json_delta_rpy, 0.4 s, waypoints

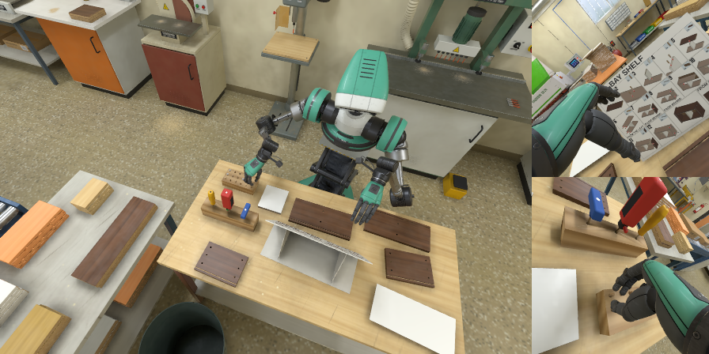R 562 -287 94, 0 -1 -100, 92 -38 0, 15, tips 15 32 124, 24 62 125, 6 62 125, -10 40 66, -21 39 59. L 555 219 261, 34 0 -94, -94 0 -34, 96, tips 15 12 123, 21 -106 124, 4 -106 125, -13 -107 122, -28 -104 102. Base. Camera 1233 171 1209, -52 -30 -80, -53 85 3

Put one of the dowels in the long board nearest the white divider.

{"right": {"position": {"x": 10.8, "y": -8.9, "z": -34.2}, "rotation": {"roll": 0.3, "pitch": -0.2, "yaw": 0.0}, "thumb": {"thumb_x": 0.0, "thumb_y": 0.3, "thumb_z": 0.4}, "index": {"index_x": 0.1, "index_y": 0.2, "index_z": 0.1}, "middle": {"middle_x": 0.0, "middle_y": 0.2, "middle_z": 0.1}, "ring": {"ring_x": 0.0, "ring_y": 0.0, "ring_z": 0.1}, "little": {"little_x": -0.1, "little_y": -0.1, "little_z": 0.3}}, "left": {"position": {"x": 0.1, "y": -0.1, "z": 0.0}}, "base": {"forward": -0.1, "left": 0.1, "turn_left": 0.0}}
